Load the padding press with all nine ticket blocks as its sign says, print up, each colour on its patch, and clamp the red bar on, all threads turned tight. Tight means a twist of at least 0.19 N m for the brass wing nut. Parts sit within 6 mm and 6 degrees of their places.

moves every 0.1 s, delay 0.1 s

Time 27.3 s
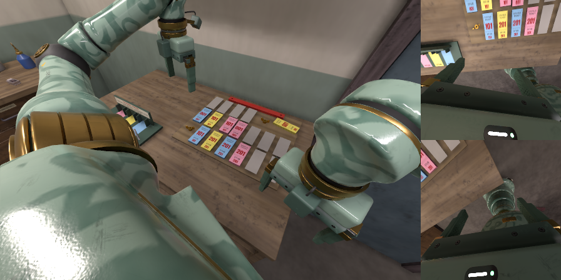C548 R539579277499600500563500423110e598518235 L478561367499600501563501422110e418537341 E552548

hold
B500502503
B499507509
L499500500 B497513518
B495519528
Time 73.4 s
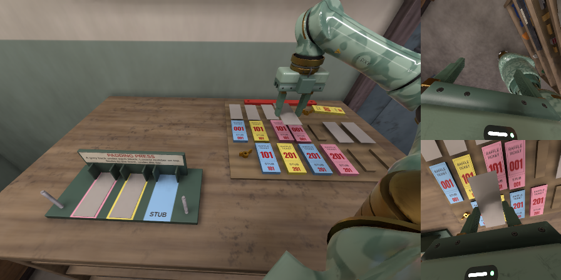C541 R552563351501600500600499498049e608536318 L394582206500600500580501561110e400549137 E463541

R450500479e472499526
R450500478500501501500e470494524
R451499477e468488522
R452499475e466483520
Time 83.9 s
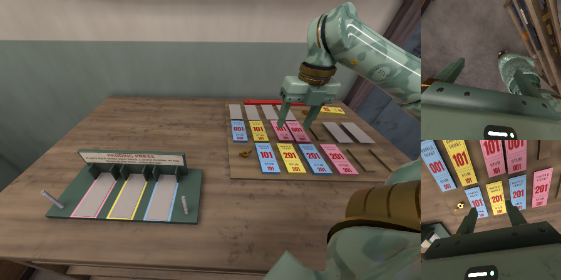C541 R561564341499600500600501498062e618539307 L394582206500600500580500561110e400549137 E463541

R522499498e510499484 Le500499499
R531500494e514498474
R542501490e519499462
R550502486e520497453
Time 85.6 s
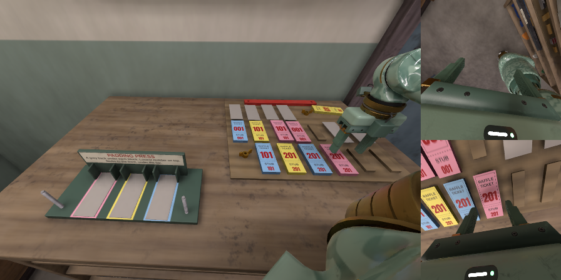C541 R598581333500600500600500499062e631545271 L394582206500600500580500561110e400549137 E463541

R501520500e499516496
R500516500
R500511500
R500506499
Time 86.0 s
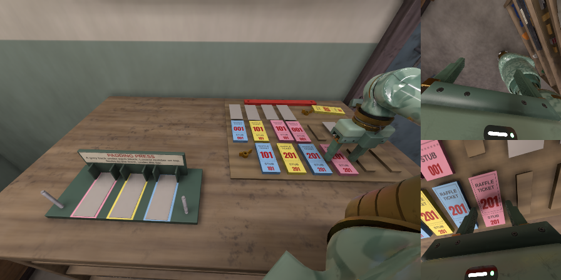C541 R598590333500600500600500499062e630550270 L394582206500600500580500561110e400549137 E463541

hold
hold
R500499500500500500484
hold
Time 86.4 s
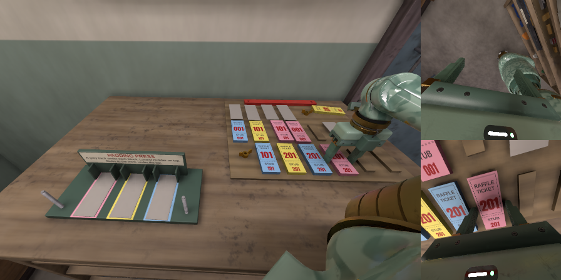C541 R598590333500600500600500498060e630550269 L394582206500600500580500561110e400549137 E463541

R500499500
R500489500
R500475500500500500495e502485503
R497461501e502477507
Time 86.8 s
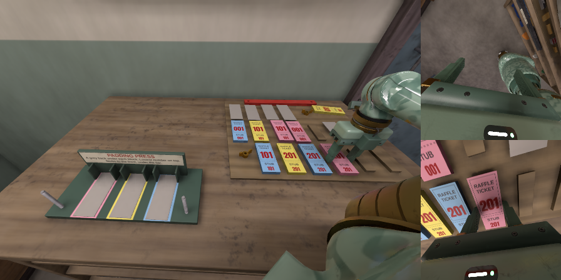C541 R598587333500600500600500499049e630547270 L394582206500600500580500561110e400549137 E463541

R491452503e501463511
R479454507e498459520
R467461511500500500500e494461528
R457474515e490471536
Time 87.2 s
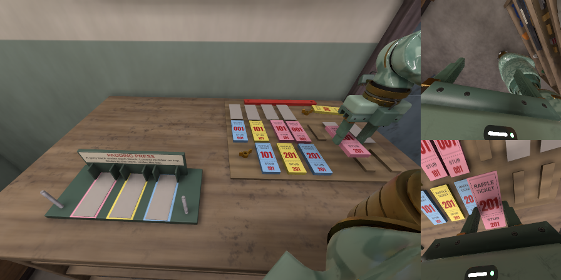C541 R591568335500600500600500499049e629531278 L394582206500600500580501561110e400549137 E463541

R450487517e486486545
R446496516e483498549
R446499512e479505550
R445500507
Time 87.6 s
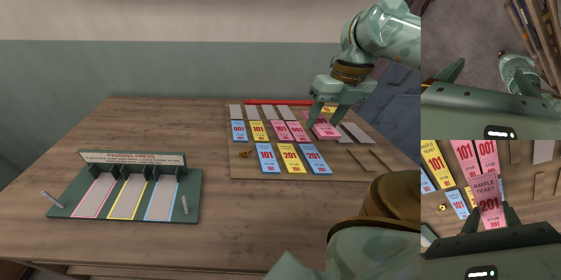C541 R570563341501600499600499498049e622528299 L394582206500600499580501561110e400549137 E463541

R444500503
R447500500500501501500
R452500497e465523542
R454500495e464509535
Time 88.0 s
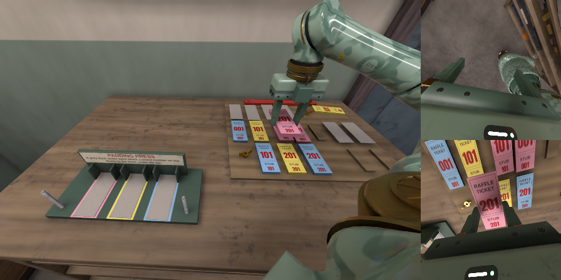C541 R547563342500600499600500498049e607537320 L394582206500600499580501561110e400549137 E463541

R451498492501500500500e461498532
R447499489e460492529
R445499487e457488526
R446499485e456485522
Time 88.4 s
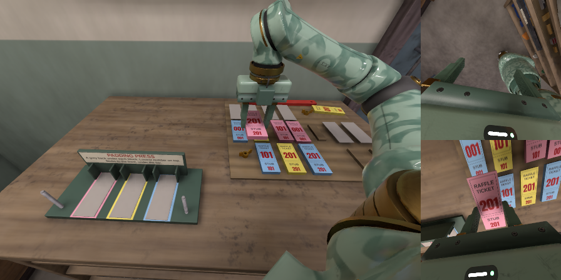C541 R525563337501600500600499498049e588534332 L394582206500600499579501561110e400549136 E463541

R448500484e457481517
R448500483e456478513
R448499481e454479510
R448499480e451484507
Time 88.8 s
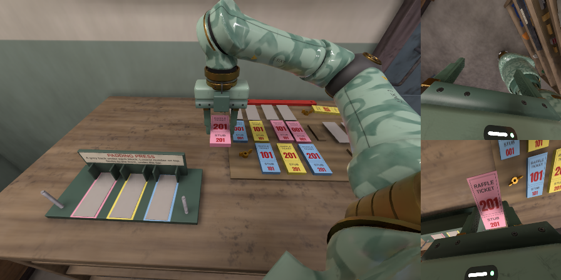C541 R502563330502600500600498498049e568525339 L394582206500600499580501561110e400549137 E463541

R448500479e452483503
R449500478
R449500477500501502500
R449500477
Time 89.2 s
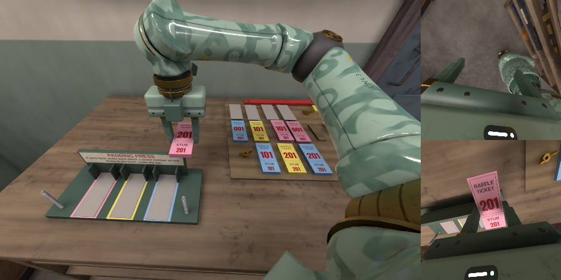C541 R479563320502600500600498497049e545518338 L394582206500600499580501561110e400549137 E463541

R449500476
R450499476e448499486
R450499475e450501483
R451500474e452500479
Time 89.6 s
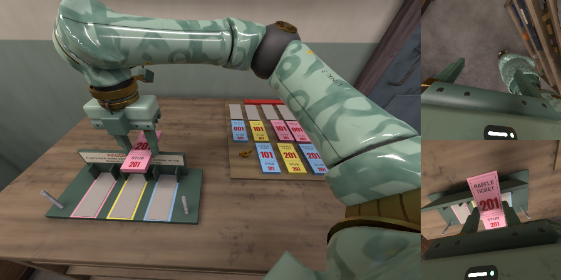C541 R458563310501600500600499497049e522516331 L394582206500600499580501561110e400549137 E463541

R451500474e453501475
R452503475e455506473
R457515480
R466525488
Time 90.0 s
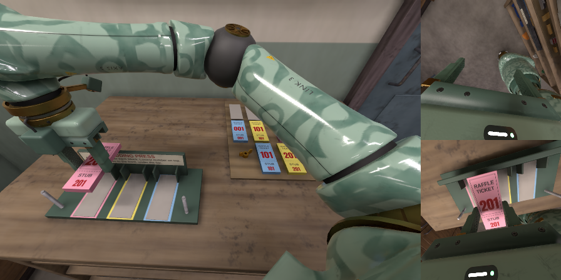C541 R437564298501600500600499497049e503519320 L394582206500600499580501561110e400549137 E463541

R482527498
R495523504
R500513505
hold
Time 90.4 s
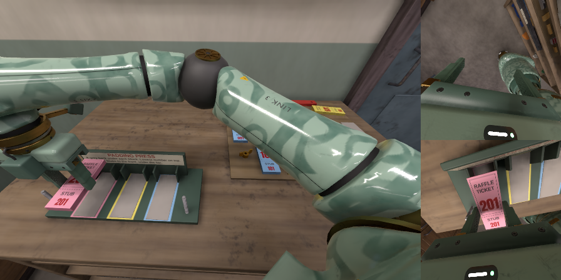C541 R430574297500600500600500497049e499525318 L394582206500600500580500561110e400549137 E463541

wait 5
R501499500
hold
hold
R501503504501500500500
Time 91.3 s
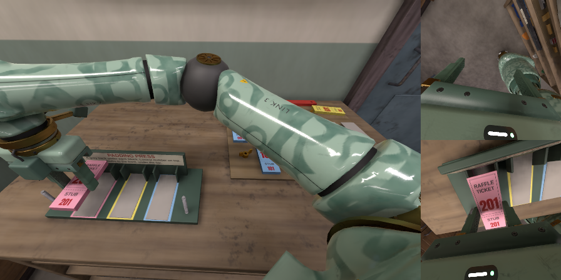C541 R430575298500600500600500497049e500525318 L394582206500600500580500561110e400549137 E463541

R501509507
R501517506
R501522503
R501522502
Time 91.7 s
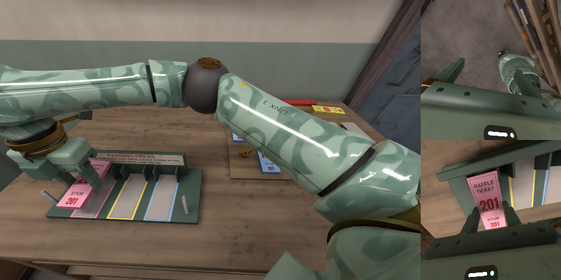C541 R430580300500600500600500497049e500529320 L394582206500600500580500561110e400549137 E463541

R501519501
R501513500
R500508499500500500513
hold
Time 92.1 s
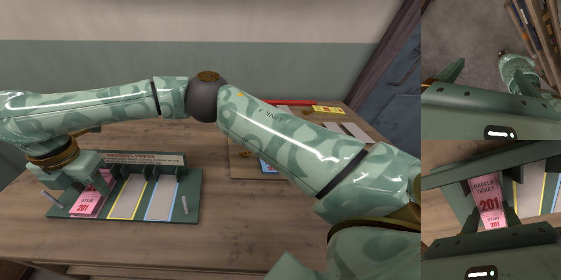C541 R430588300500600500600500497049e500534320 L394582206500600500580500561110e400549137 E463541

hold
R501500500
R501497500
R501486500
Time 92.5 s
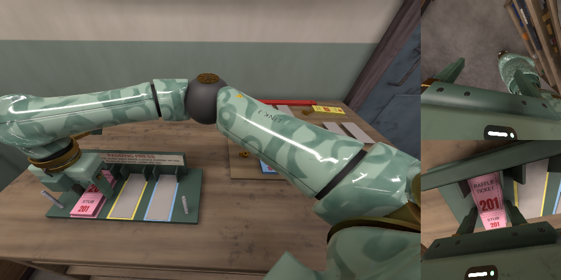C541 R430588300500600500600500497062e500533320 L394582206500600500580500561110e400549137 E463541

R501472500
R504460501
R510454503e508473502
R523460509e520477511
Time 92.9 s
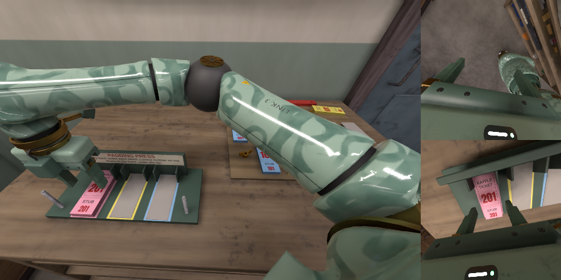C541 R432572301500600501600500497062e502523321 L394582206500600500580500561110e400549137 E463541

R536471514e534482520
R546484517
R550494518
R551499518
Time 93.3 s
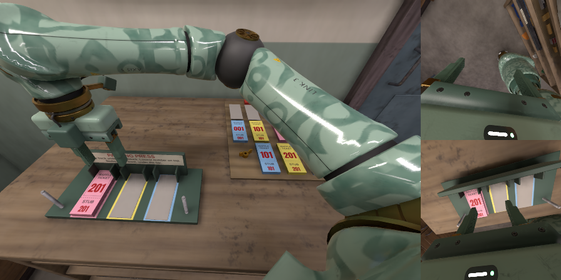C541 R450564308499600501600501497062e519518330 L394582206500600500580500561110e400549137 E463541

R551500518e548502519
R552501518e550504516
R552501518e551504512
R551500517e550505508
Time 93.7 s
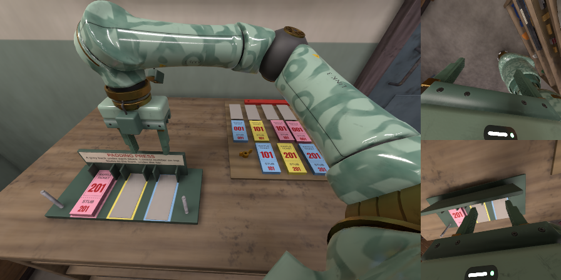C541 R472564317499600501600501497062e541519338 L394582206500600500580500561110e400549136 E463541

R551500517
R552501516499499499500
R553501516
R553500515
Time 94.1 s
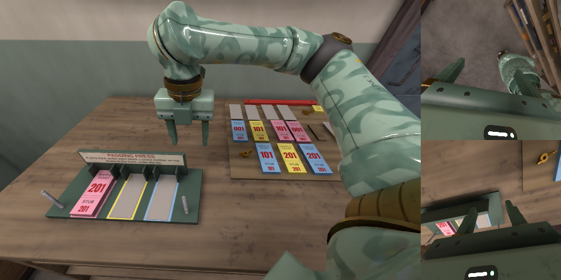C541 R494564324499600500600501498062e565522338 L394582206500600500580500561110e400549137 E463541

R552500515
R552501514
R553501513
R554500512
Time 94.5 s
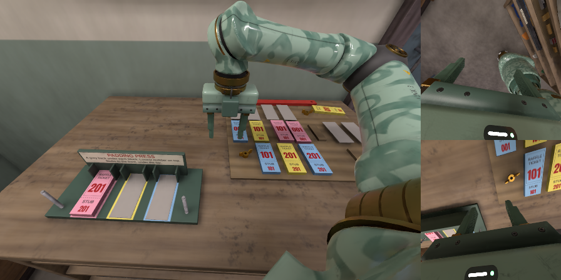C541 R516564331499600501600501498062e588526332 L394582206500600500580500561110e400549137 E463541

R554500509
R554501506
R554502503
R554504500
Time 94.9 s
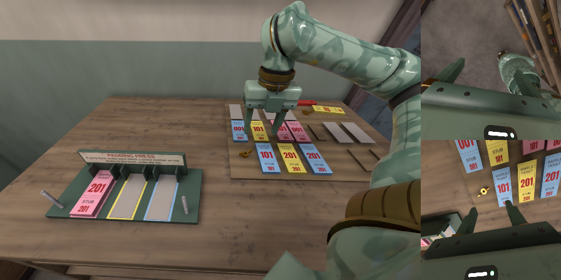C541 R539564334499600501600501498062e607533319 L394582206500600500580500561110e400549137 E463541

R552509497
R546521496
R538530497
R524530498
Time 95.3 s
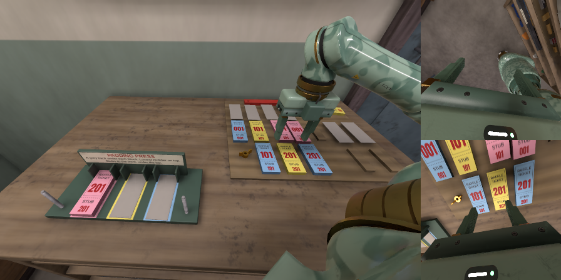C541 R559572333499600501600501498062e620542302 L394582206500600500580500561110e400549137 E463541

R510525499
R503514500
R501504500
hold
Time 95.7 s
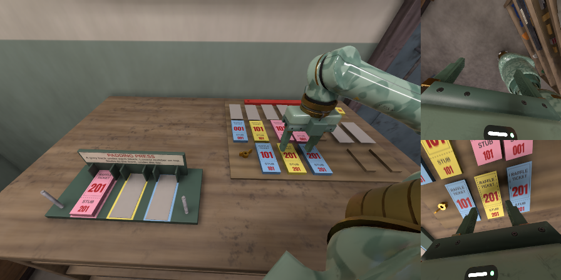C541 R562579333500600501600500498062e622545298 L394582206500600500580500561110e400549137 E463541

hold
R501509499
R502518498499499499500
R502521498
R501519499
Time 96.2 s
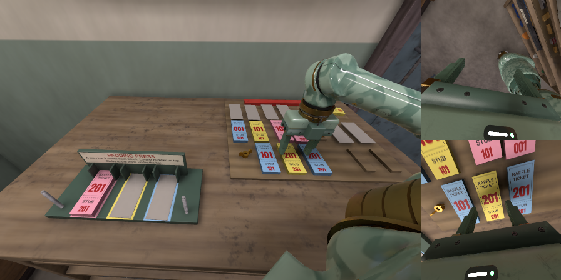C541 R562585333501600500600499499062e623546297 L394582206500600500580500561110e400549137 E463541

R500514499
R500509499
R500504500
hold
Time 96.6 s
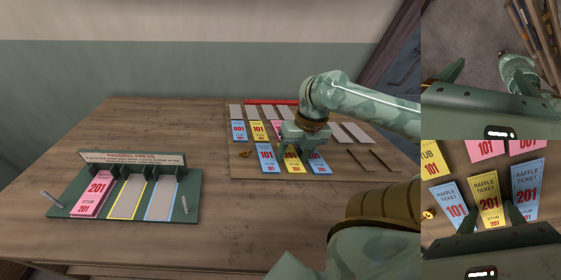C541 R562590333501600500600499499062e623547296 L394582206500600500580500561110e400549137 E463541

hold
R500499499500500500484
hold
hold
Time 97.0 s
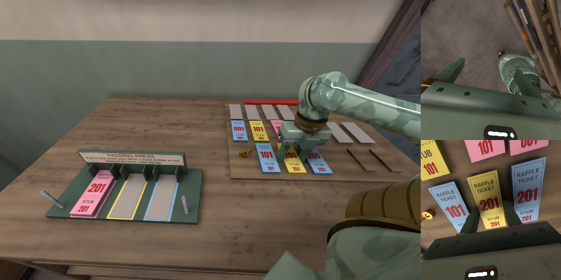C541 R562590333501600500600499499049e623547296 L394582206500600500580500561110e400549137 E463541

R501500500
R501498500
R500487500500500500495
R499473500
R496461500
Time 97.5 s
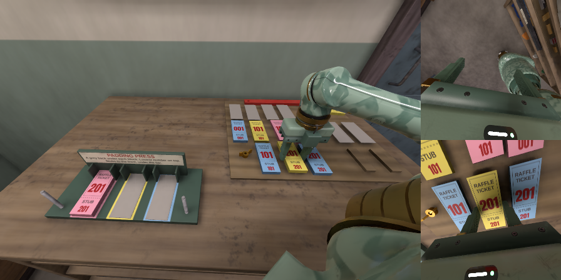C541 R562584333500600500600500499050e623545297 L394582206500600500580500561110e400549137 E463541

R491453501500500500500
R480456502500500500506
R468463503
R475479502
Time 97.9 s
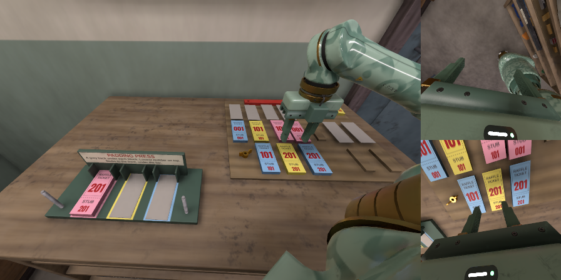C541 R554566333500600500600500499046e617537308 L394582206500600500580501561110e400549137 E463541

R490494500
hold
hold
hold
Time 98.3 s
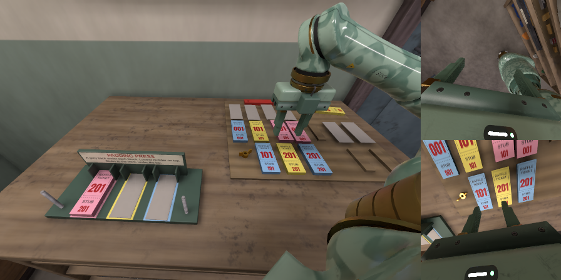C541 R551565333501600500600499499046e615536311 L394582206500600500580501561110e400549137 E463541

R506508499500500500516
R513517498
R519525498
R521528498
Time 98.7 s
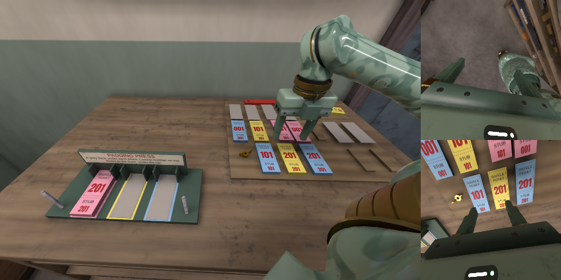C541 R556572333501600500600499499062e619538305 L394582206500600500580500561110e400549137 E463541

R518524498
R513517498
R507508499
hold
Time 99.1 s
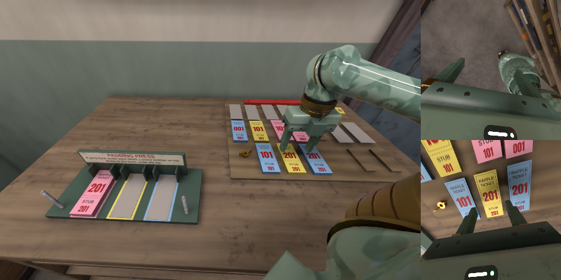C541 R562579333500600500600500499062e623540298 L394582206500600500580500561110e400549137 E463541

hold
R500509500e501505499
R500518500500500501500e502508496
R500521501e502507496
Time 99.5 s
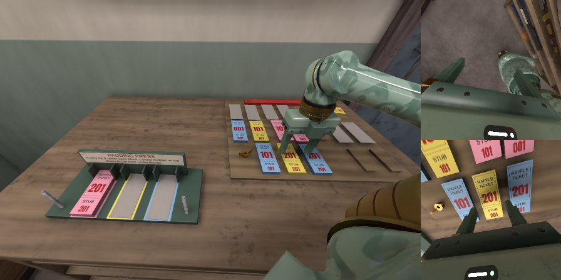C541 R562583333500600500600500499062e623542297 L394582206500600500580500561110e400549137 E463541

R500519500
R500514500
R500509500
hold
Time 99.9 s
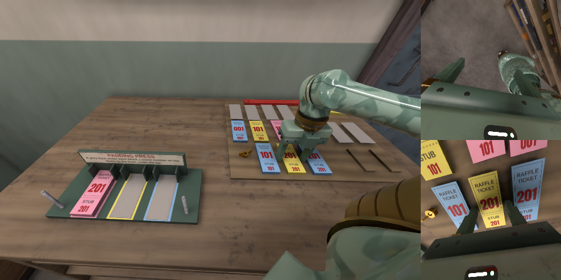C541 R562590333500600500600500499062e624543296 L394582206500600500580500561110e400549137 E463541

hold
hold
R500500499500501500484
hold
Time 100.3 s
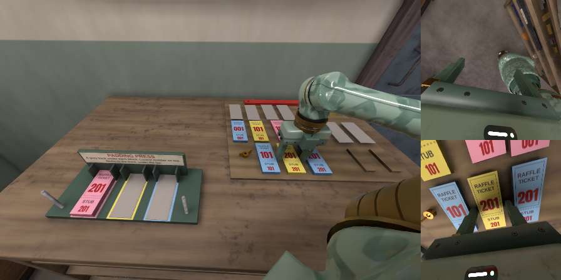C541 R562590333500600500600500498049e624543296 L394582206500600500580500561110e400549137 E463541

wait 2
R500500500500500500495
hold
R500493500
R500480500
R498467500
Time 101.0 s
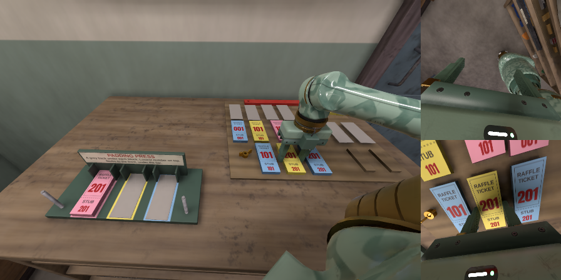C541 R562588333500600500600500498049e624542296 L394582206500600500580500561110e400549137 E463541

R494456500e493490514
R486454501e488489523
R474458503e480487534
R463468503500500500500
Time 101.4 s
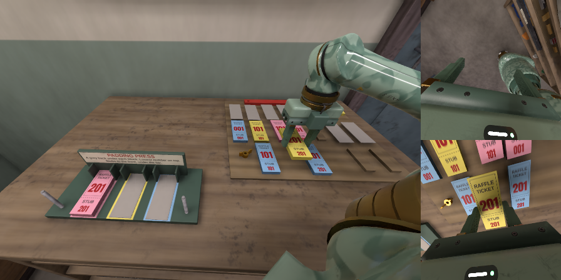C541 R557570333500600500600500498049e618537306 L394582206500600500579501561110e400549137 E463541

R454481503
R449492501
R448497496
R449499490e460489532
